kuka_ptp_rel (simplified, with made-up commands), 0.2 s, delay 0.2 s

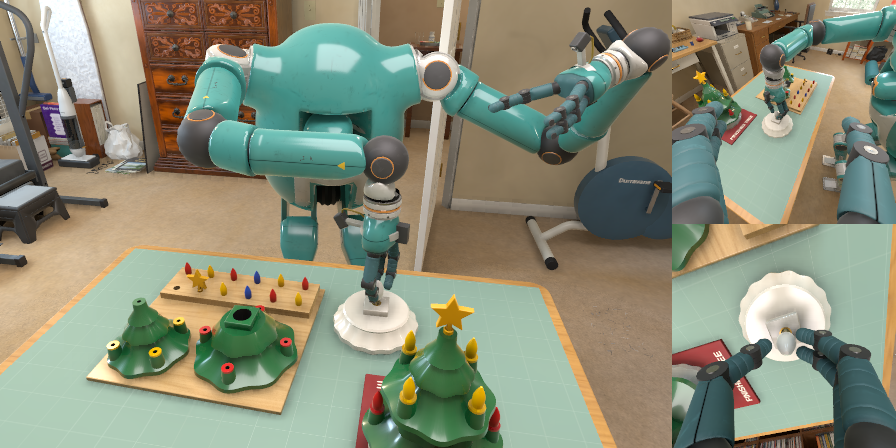R joints 105 27 -70 80 81 -90 -77, 514 46 90, 0 1 -100, -87 48 1, 26, tips 0 -22 146, 12 21 146, -12 21 147. L joints 43 62 34 107 -56 95 -127, 428 290 365, 19 -89 -40, -98 -19 -4, 126, tips 0 75 145, 12 -74 147, -12 -74 147. Torso joints 387. Base. Camera 1129 -82 553, -87 8 -48, 8 100 1

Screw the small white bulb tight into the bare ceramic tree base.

R: PTP_REL {A1 0.78, A2 0.14, A3 -1.06, A4 -0.06, A5 0.70, A6 0.78, A7 -22.19}
R: GRIP(24.8)
R: SET_thumb({thumb_x 0.0, thumb_y 1.4, thumb_z 0.0})
R: SET_index({index_x 0.0, index_y -1.7, index_z 0.0})
R: SET_middle({middle_x 0.0, middle_y -2.2, middle_z 0.0})
L: PTP_REL {A1 0.04, A2 0.05, A3 0.02, A4 0.01, A5 0.04, A6 -0.01, A7 0.04}
